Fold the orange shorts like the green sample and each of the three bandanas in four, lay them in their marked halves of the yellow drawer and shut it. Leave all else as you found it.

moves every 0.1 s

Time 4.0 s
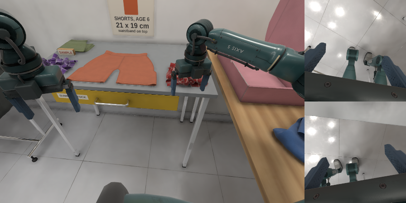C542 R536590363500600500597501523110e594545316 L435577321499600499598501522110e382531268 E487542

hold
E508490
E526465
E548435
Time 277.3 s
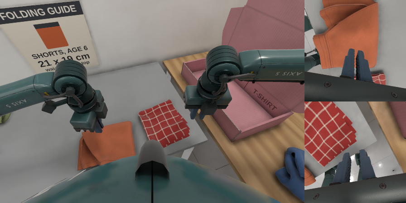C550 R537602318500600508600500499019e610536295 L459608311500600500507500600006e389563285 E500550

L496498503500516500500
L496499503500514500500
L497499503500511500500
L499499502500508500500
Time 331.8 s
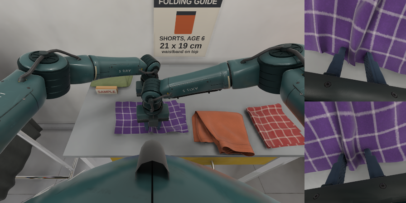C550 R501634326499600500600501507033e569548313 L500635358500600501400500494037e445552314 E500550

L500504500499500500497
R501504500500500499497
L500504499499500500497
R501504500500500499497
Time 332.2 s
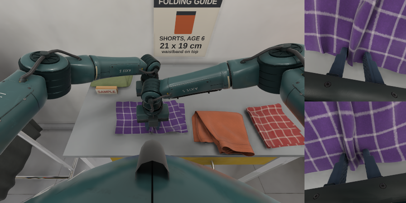C550 R501634326500600500600500507028e569548313 L500635358500600500400500493032e445553314 E500550

L500504499500500500497
R502503500500500500497
L500504500500500500497
R502503500500500499497
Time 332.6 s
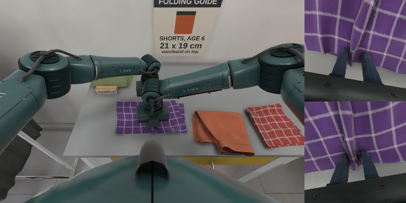C550 R501634326499600501600501507022e570548313 L500635358499600501400500493027e445552314 E500550

R501504500 L499504499499500500497
R501504501500500499497
L500504500499500500497
R502503500500500500497
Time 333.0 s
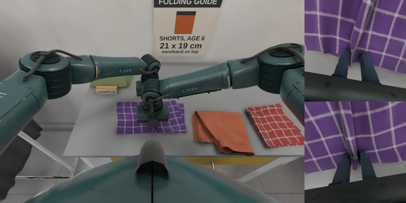C550 R501634326500600501600500507017e569548313 L500635358499600500400499494021e445553314 E500550

L500504499500500499497
R501504500499500499497
L499504500500500500497
R501503500500500499497
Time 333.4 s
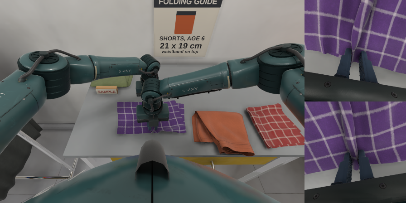C550 R501634326500600500600500507013e569548313 L500635358500600501400500493016e445553314 E500550

L500504500499500500497
R501504500500500500497
L500504499500500500497
hold
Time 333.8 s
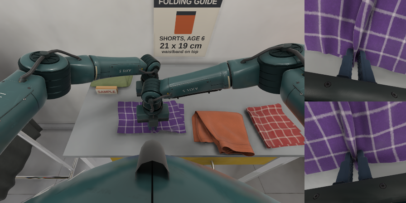C550 R501634326499600500600501507011e569548313 L500635358500600501400500493012e445553314 E500550

L499504500500500500497
R501503500
L499504500499500500497
hold
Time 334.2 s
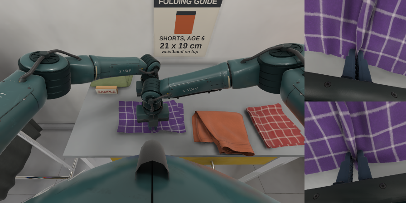C550 R501634326499600500600500507011e569548313 L500635358500600500400500494003e445553314 E500550

R501504500
hold
hold
L499505500
R501503500
hold
R501504500 L498504500
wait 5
R501503500500500499497 L499504500500500500497
hold
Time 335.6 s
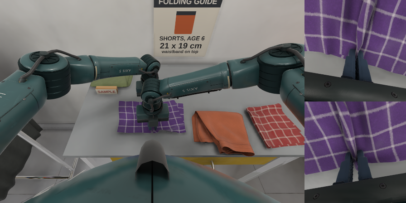C550 R501634326500600501600500507007e569548313 L500635358500600500400500494003e445553314 E500550

R501504500500500500497
R502504500500500500497 L498504500500500501504
hold
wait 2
R502504499499501499497
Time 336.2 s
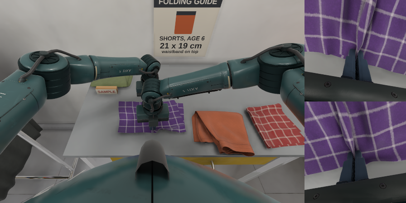C550 R501634326499600501600501507003e569548313 L500635358500600501400500494003e445553314 E500550

hold
hold
R501504499500500500504
hold
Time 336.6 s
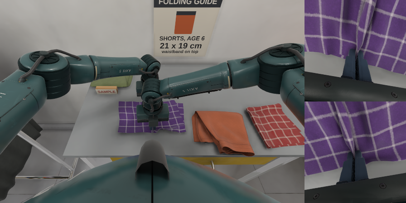C550 R501634326499600501600501507003e569548313 L500635358500600501400500494003e445553314 E500550

hold
R501499499 L499499500
R501493499 L499493499
R501484500 L499484500
